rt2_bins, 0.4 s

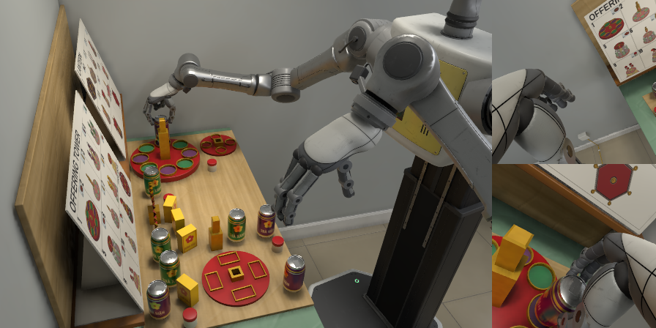R 562 -719 137, 1 0 -100, 93 -37 1, 45, tips 14 20 134, 26 82 136, 6 80 135, -11 46 60. L 572 238 515, 0 0 -100, -100 0 0, 104, tips 9 10 133, 25 -112 135, 7 -113 135, -11 -113 131. Base. Camera 907 649 948, -37 -72 -59, -90 43 4

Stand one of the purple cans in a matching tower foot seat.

0 128 128 127 133 127 129 181 127 129 128 128 128 128 128 129 129 128 128 128 128 128 128 128 128 128 0 128 128 128 128 128 128 128 128 128 128 128 128 128 128 128
